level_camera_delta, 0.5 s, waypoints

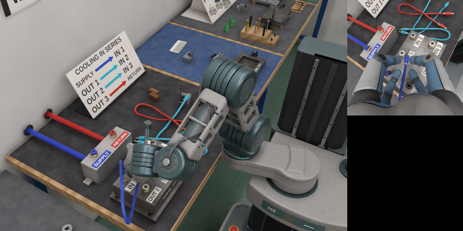R -89 841 690, -11 78 62, 65 52 -55, 34, tips 0 -26 158, 26 0 158, 0 26 157, -27 0 158. Base. Camera 1833, 0 69 73, 100 0 0

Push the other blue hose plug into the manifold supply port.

R497538518500500500482t500512500i488500500m500488500r512500500 B500500500
